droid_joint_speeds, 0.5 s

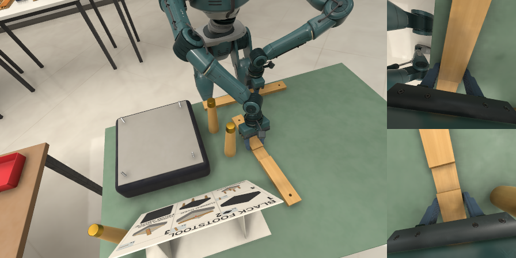R joints 79 2 -126 51 -88 44 48, 589 -43 14, 26 4 -97, 15 -99 0, 54. L joints 70 24 -114 109 -120 68 6, 310 60 13, -1 0 -100, 100 1 -1, 53. Torso joints 395. Base. Camera 958 -281 752, -58 1 -81, 21 97 -14

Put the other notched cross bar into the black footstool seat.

[0.06, 0.03, 0.00, 0.08, -0.01, 0.02, 0.04, 0.64, 0.00, 0.00, 0.00, 0.00, -0.01, 0.00, 0.01, 0.64, 0.000, 0.000, 0.000, 0.000]
